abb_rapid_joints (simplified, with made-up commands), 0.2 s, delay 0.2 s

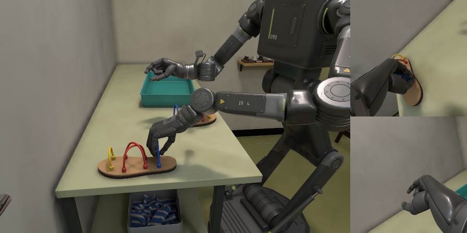R joints 30 24 -57 108 -50 -85 131, 542 -136 219, 92 13 -36, 30 -83 47, 15, tips 15 25 125, 15 68 125, 6 43 74, -10 40 66, -22 39 59. L joints 51 34 -69 84 30 -44 39, 578 133 43, 15 -4 -99, -93 33 -16, 0, tips 15 -41 123, 22 -59 126, 3 -54 125, -12 -49 121, -27 -51 109. Torso joints 376. Base. Camera 722 735 454, -28 -86 -42, -95 31 1
T_ROB_R: MoveAbsJ [29.9,23.8,-57.1,108.0,-49.9,-84.7,130.8], v10, fine, tool0;
T_ROB_R: g_MoveTo 15.5;
T_ROB_R: Set_thumb [15.2,25.2,124.6];
T_ROB_R: Set_index [15.1,68.0,125.2];
T_ROB_R: Set_middle [5.9,43.4,73.8];
T_ROB_R: Set_ring [-9.7,40.3,66.0];
T_ROB_R: Set_little [-21.6,39.3,59.3];
T_ROB_L: MoveAbsJ [50.5,34.0,-68.9,84.0,30.4,-44.4,39.2], v10, fine, tool0;
T_ROB_L: g_MoveTo 0.4;
T_ROB_L: Set_thumb [14.9,-41.0,122.8];
T_ROB_L: Set_index [22.1,-59.1,126.1];
T_ROB_L: Set_middle [3.1,-53.7,125.0];
T_ROB_L: Set_ring [-12.3,-49.4,121.5];
T_ROB_L: Set_little [-26.8,-51.4,109.4];
Set_torso [376.4];
Set_base [0.0,0.0,0.0];

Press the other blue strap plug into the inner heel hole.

T_ROB_R: MoveAbsJ [30.0,23.7,-57.2,108.0,-49.9,-84.7,130.8], v10, fine, tool0;
T_ROB_R: Set_thumb [15.4,25.1,124.6];
T_ROB_R: Set_index [15.0,67.7,125.1];
T_ROB_R: Set_middle [5.7,43.7,74.0];
T_ROB_R: Set_ring [-9.7,40.4,66.0];
T_ROB_R: Set_little [-21.2,38.6,58.4];
T_ROB_L: MoveAbsJ [50.6,34.1,-68.9,83.7,30.9,-44.3,38.9], v10, fine, tool0;
T_ROB_L: g_MoveTo 0.0;
T_ROB_L: Set_thumb [17.3,-57.7,115.9];
T_ROB_L: Set_index [20.4,-45.1,121.0];
T_ROB_L: Set_middle [4.0,-48.1,122.3];
T_ROB_L: Set_little [-27.6,-51.3,109.5];
